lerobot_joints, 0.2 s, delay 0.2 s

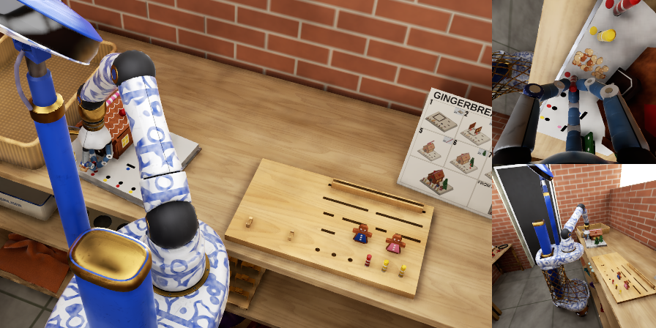R joints -40 48 16 93 -12 39 66, 360 412 859, -5 6 -100, 99 -11 -6, 7, tips 0 -15 146, 11 6 146, -6 3 146. Torso joints 576. Base. Camera -697 -444 2216, 65 24 -72, 38 -92 3
{"j1.pos": -40.3, "j2.pos": 48.5, "j3.pos": 16.0, "j4.pos": 93.5, "j5.pos": -11.7, "j6.pos": 38.9, "j7.pos": 66.4, "grip.pos": 5, "thumb_x.pos": 0.0, "thumb_y.pos": -14.7, "thumb_z.pos": 146.1, "index_x.pos": 10.7, "index_y.pos": 5.7, "index_z.pos": 146.3, "middle_x.pos": -6.1, "middle_y.pos": 3.3, "middle_z.pos": 146.0, "t1.pos": 575.9, "forward.pos": 0.0, "left.pos": 0.0, "turn_left.pos": 0.0}

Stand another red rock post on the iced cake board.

{"j1.pos": -40.3, "j2.pos": 48.6, "j3.pos": 16.0, "j4.pos": 93.6, "j5.pos": -11.8, "j6.pos": 38.8, "j7.pos": 66.4, "grip.pos": 9, "thumb_x.pos": 0.0, "thumb_y.pos": -17.3, "thumb_z.pos": 146.4, "index_x.pos": 13.2, "index_y.pos": 7.1, "index_z.pos": 146.5, "middle_x.pos": -8.7, "middle_y.pos": 5.7, "middle_z.pos": 146.3, "t1.pos": 575.7, "forward.pos": 0.0, "left.pos": -0.1, "turn_left.pos": 0.0}
